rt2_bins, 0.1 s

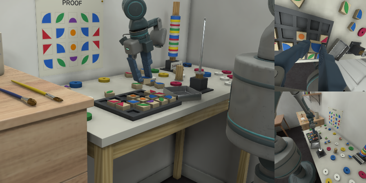R 456 113 100, -6 -29 -95, -22 -93 30, 31. Base. Camera -150 1013 348, 56 -78 -28, -80 -59 4

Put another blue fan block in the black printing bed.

0 120 146 127 128 128 131 192 128 128 128
